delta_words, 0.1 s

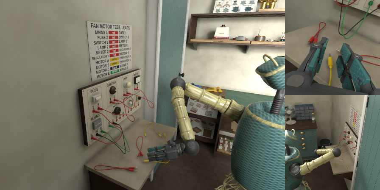R 64 660 801, -96 28 6, 7 3 100, 31. Base. Camera 1500, 1 34 94, 100 -2 0

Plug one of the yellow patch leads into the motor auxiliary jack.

R left 6 down 13 away 3 B500500500
